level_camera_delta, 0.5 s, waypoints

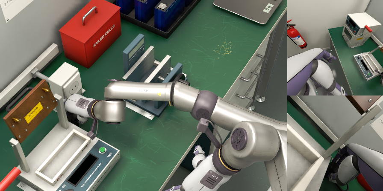R -265 1370 977, -23 93 29, -83 -34 43, 31, tips 17 28 136, 25 77 138, 5 75 137, -11 28 78. L 87 1002 548, -20 78 60, 51 -44 74, 106, tips 17 12 136, 28 -115 137, 5 -116 138, -18 -116 134. Camera 2227, -1 79 62, 100 1 0

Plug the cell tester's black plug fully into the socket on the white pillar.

R520478498499511506483t505545480i498474492m500477490r500499493 L500500500
